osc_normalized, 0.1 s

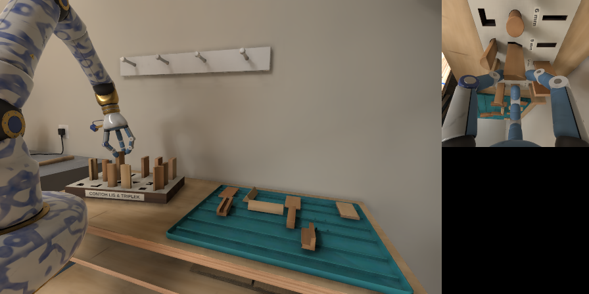R 505 137 160, 7 -25 -97, 96 -26 14, 32, tips 0 -28 146, 23 14 146, -14 8 144. Base. Camera -141 -502 314, 93 35 -15, 35 -94 3

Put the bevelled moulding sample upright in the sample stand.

[0.000, 0.003, -0.011, 0.000, 0.000, 0.000, 0.76, 0.000, 0.000, 0.000, 0.000, 0.000, 0.000, 0.000, 0.000, 0.000, 0.000, 0.000, 0.000]
